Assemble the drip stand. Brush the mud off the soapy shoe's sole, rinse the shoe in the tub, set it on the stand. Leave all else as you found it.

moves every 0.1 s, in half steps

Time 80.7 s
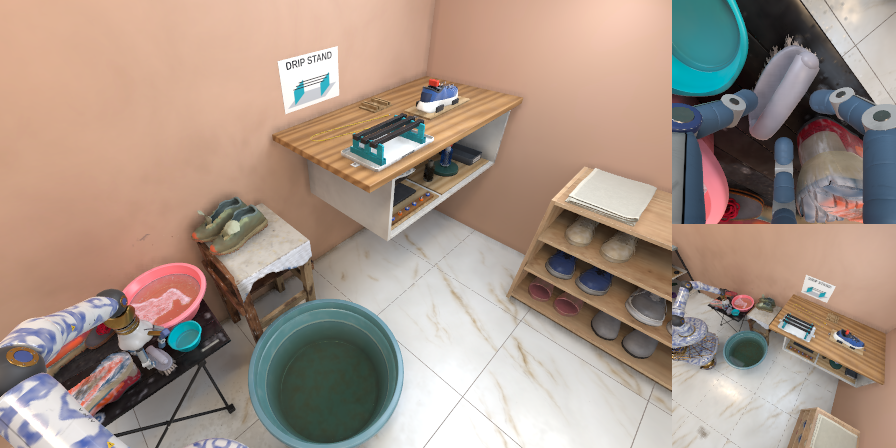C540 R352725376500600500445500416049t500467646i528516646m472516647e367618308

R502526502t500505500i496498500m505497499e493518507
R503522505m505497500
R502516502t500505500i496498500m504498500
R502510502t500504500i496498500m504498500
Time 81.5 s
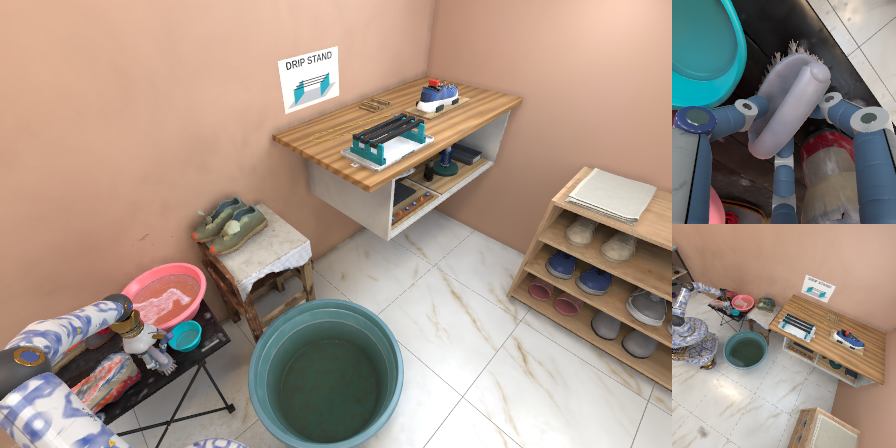C540 R352730377500600501445500416028t500478646i520512646m482511646e366622310

Rt500504500i496498500m504498500
Rt500504500i496497500m504498500
Rt500504500i496497500m504497500
Rt500504500i496497500m504497500
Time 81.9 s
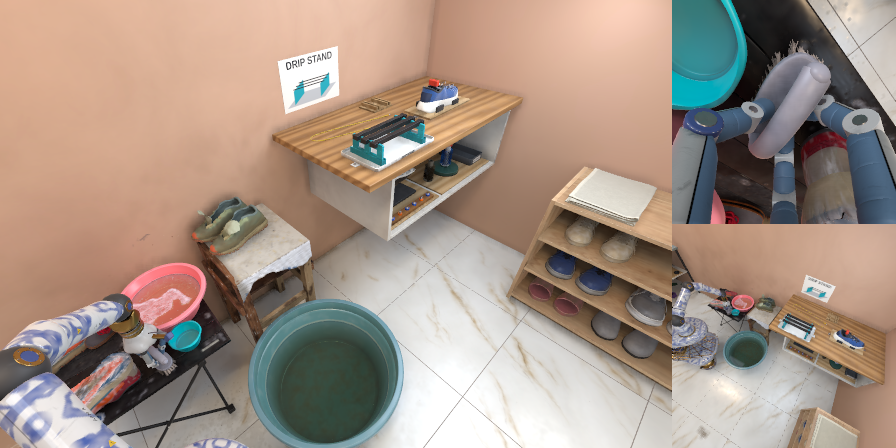C540 R352730377500600501445500416018t500483646i515509646m486508647e366622310

Rt500504500i496498500m504497500
Rt500504500i496498500m504498500
Rt500504500i496498500m504498500
R502498500t500504500i496498500m505498500
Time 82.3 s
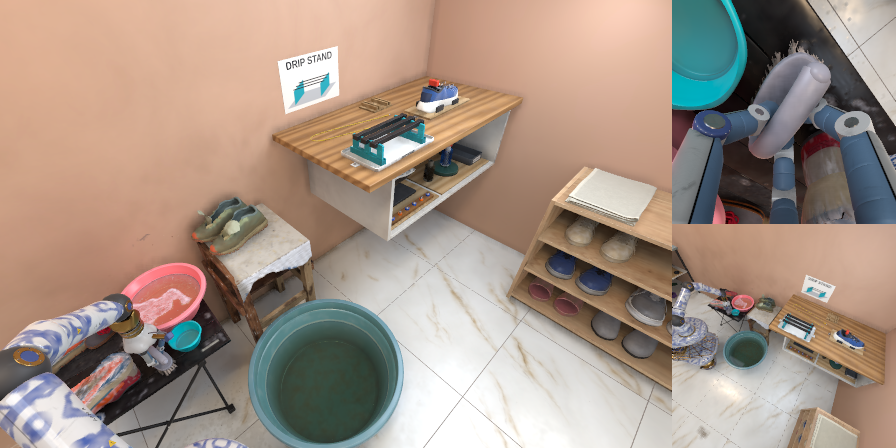C540 R352730377500600501445500416007t500488646i511506647m491505647e366622310

R502494500t500504500i496497500m505497500
R500482500t500505500i496497500m505497500
R500464500t500503500i496497500
R500444500t500499500i495497500
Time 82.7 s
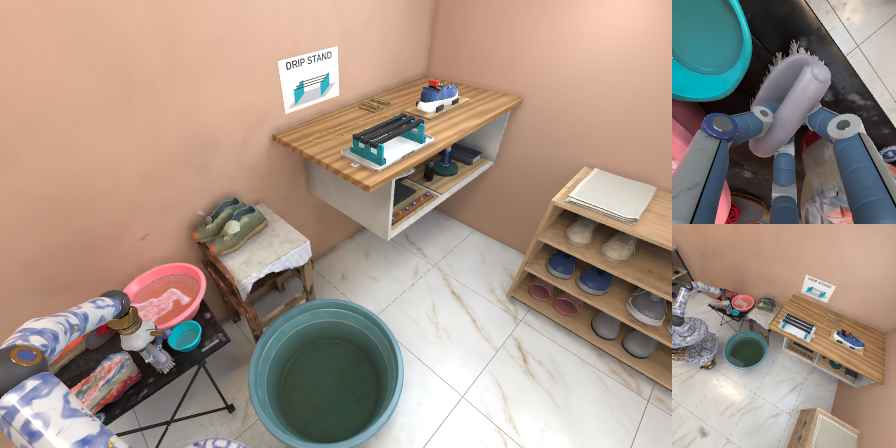C540 R352726377500600501445501416002t500491647i508505647m494504648e367619309

R500430498498502500500t500509495i489493493m512492492
R500424498498506500500t500519489i478487483m523486482e509468479
R500428500500512500500t500526483i471484472m531482471
R500438500500522500500i472485474m530483472
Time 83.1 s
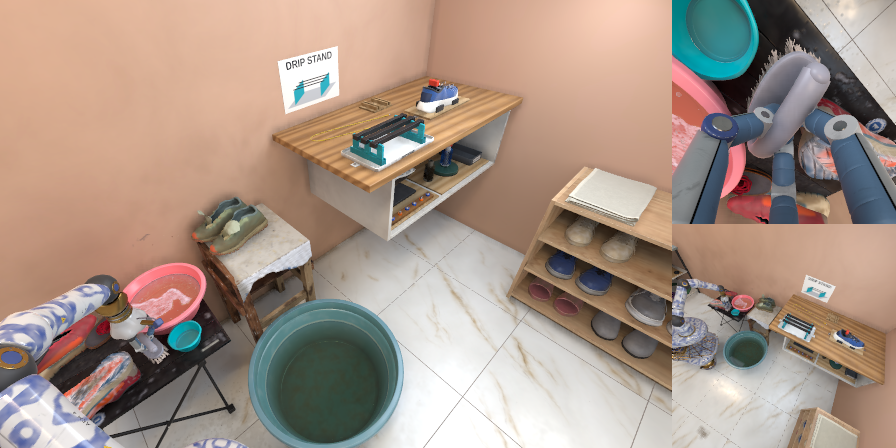C540 R352712377500600500442500419000t500492646i505502646m495502646e370612305

R500450500500532500500i472485475m530483473
R498456500500538500500
R496460499500540500500
R493462495498540500500e494498485
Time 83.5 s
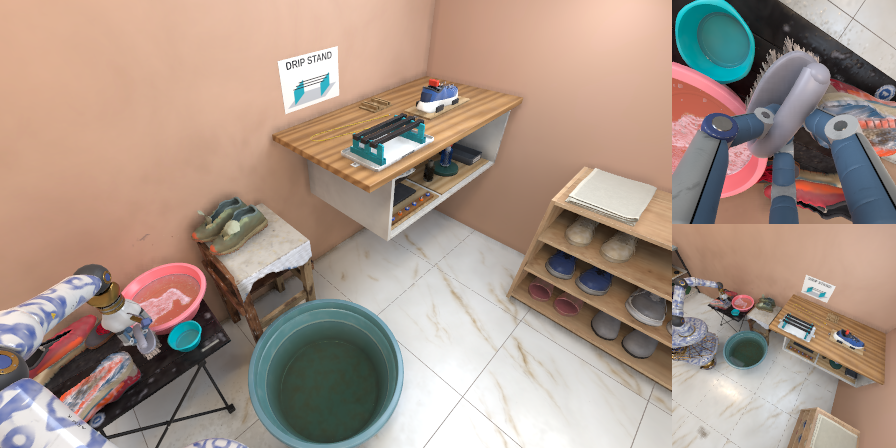C540 R352702377500600501423500436000t500493646i505502645m495502646e371609302

R489464492498540500500e492500483
R483468490500540500500e490500482
R478474487500538500500
R478484487500532500500
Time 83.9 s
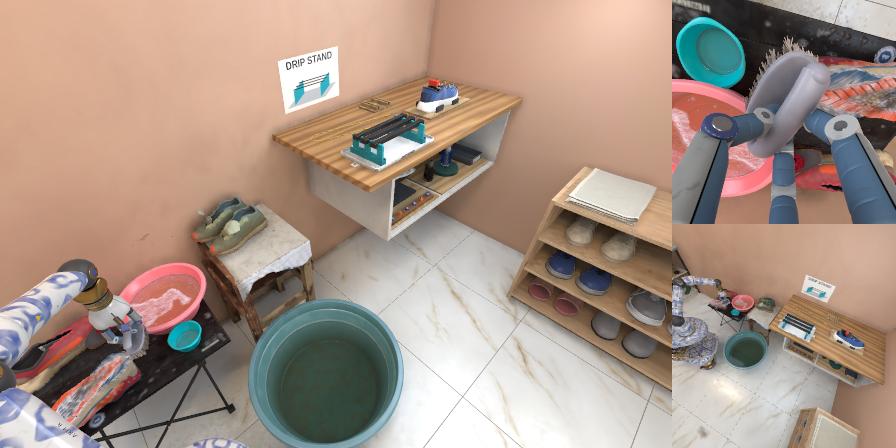C540 R349695375500600501408500460000t500493646i505502645m495502646e369609298

R483492490500524500500
R489496494500514500500
R494498497
hold
hold
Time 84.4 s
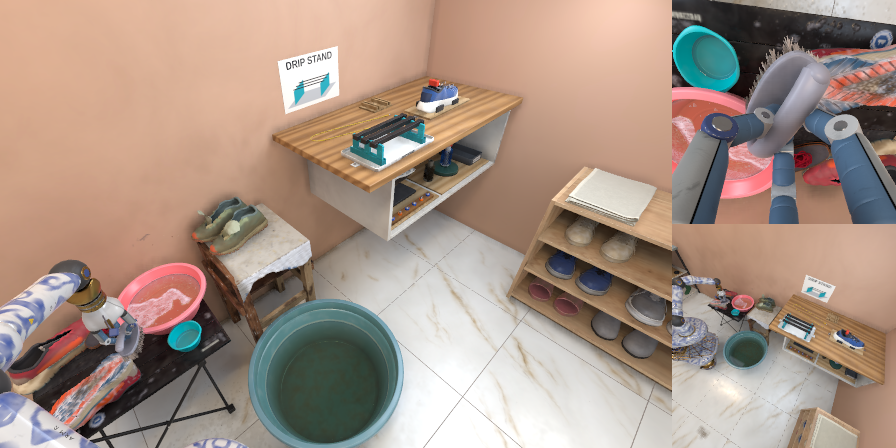C540 R346694373500600501404501471000t500493646i505502645m495502646e368609297

R496500497500504500500
R491502493502512500500
R482504485506520501500
R477504480508528501500
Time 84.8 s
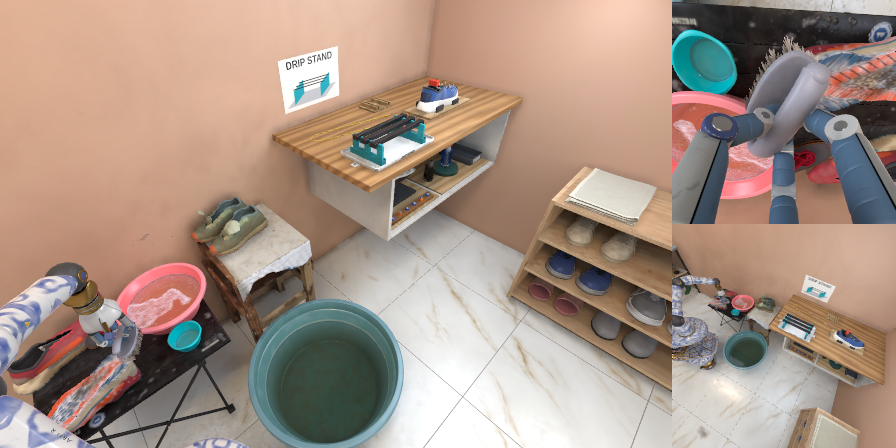C540 R344695372500600502402501479000t500493646i505502645m495502646e367609295

R471506476510534501500e480508459
R469506473510536501500e478512454
R467506473510536501500e480512457
R469506475510536501500e482514459
